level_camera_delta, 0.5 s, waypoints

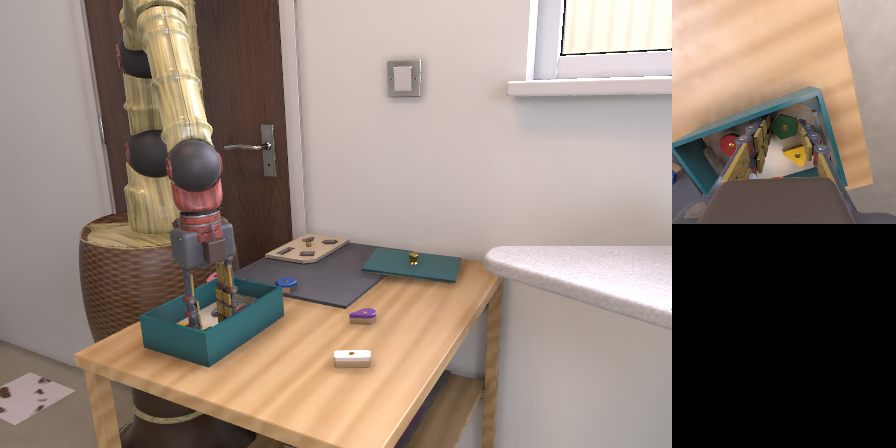R -226 400 817, 0 100 1, -73 1 -68, 44. Camera 436, -1 27 96, 100 3 0

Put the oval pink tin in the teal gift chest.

R500478500500500500501
